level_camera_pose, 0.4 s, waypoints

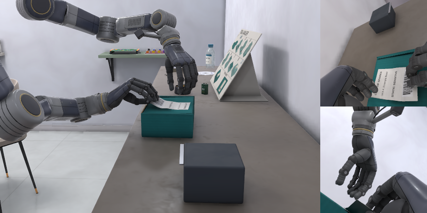R -21 249 1023, 93 35 -9, 35 -94 1, 0, tips 15 41 124, 22 52 125, 4 50 125, -12 49 120, -27 49 110. L 48 227 1066, 0 100 -3, -45 3 89, 45, tips 15 -16 124, 21 -77 125, 4 -76 126, -13 -78 122, -28 -79 109. Base. Camera 342, 0 26 97, 100 1 0
R495562506593535491535406501000t500500500i500500500m500500500r500500500l500500500 L512557517500600497455503589045t500500500i500500500m500500500r500500500l500500500 B500500500

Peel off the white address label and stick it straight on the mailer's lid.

Rt499510496i499493497m500495497l500501500 L511561510506598484453517587045
